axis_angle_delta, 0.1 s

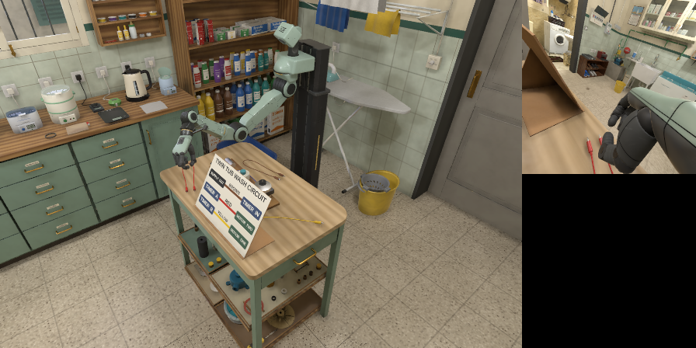R 796 264 119, -6 30 -95, 81 57 13, 5, tips 22 39 129, 24 73 130, 8 53 89, -13 49 80. Base. Camera 1125 1675 1077, -38 -72 -58, -88 47 -1

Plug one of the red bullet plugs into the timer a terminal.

position: 0.8 -0.8 -3.8; rotation: 0.14 0.35 -0.93 10.9; gripper: 0.5; thumb: 0.0 0.0 0.0; index: 0.0 0.0 0.0; middle: 0.0 0.0 0.1; ring: 0.0 0.0 -0.1
base: 0.0 0.0 0.0
